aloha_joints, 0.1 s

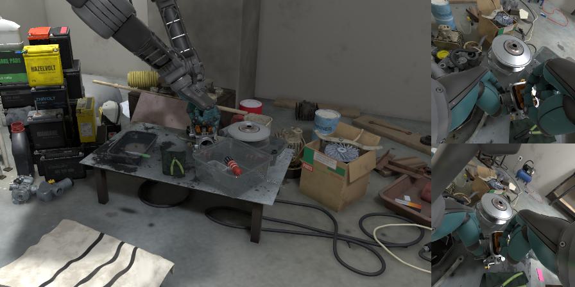R joints 45 0 -103 57 13 -69 114, 476 27 95, 0 0 -100, 92 -38 0, 0, tips 18 42 105, 19 56 107, 7 44 67, -10 41 59. L joints 57 16 -134 52 50 9 120, 477 66 59, -28 -70 -66, -89 -8 46, 17, tips 15 -24 125, 15 -67 125, 7 -45 63, -10 -43 56. Torso joints 9. Base. Camera 459 -1126 639, 4 89 -46, 100 -4 2
[0.998, 0.279, -2.346, 0.915, 0.880, 0.148, 2.089, 0.18, 0.015, -0.024, 0.125, 0.015, -0.067, 0.125, 0.007, -0.045, 0.063, -0.010, -0.043, 0.056, 0.781, 0.001, -1.793, 0.998, 0.231, -1.200, 1.983, 0.00, 0.018, 0.042, 0.105, 0.019, 0.056, 0.107, 0.007, 0.044, 0.067, -0.010, 0.041, 0.059, 0.009, 0.000, 0.000, 0.000]

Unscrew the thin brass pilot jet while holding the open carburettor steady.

[0.997, 0.284, -2.342, 0.919, 0.880, 0.146, 2.085, 0.02, 0.016, -0.034, 0.123, 0.016, -0.059, 0.123, 0.007, -0.045, 0.063, -0.010, -0.043, 0.056, 0.770, -0.006, -1.796, 0.986, 0.223, -1.194, 1.990, 0.00, 0.020, 0.057, 0.094, 0.022, 0.040, 0.096, 0.007, 0.044, 0.064, -0.010, 0.042, 0.056, 0.009, 0.000, 0.000, 0.000]
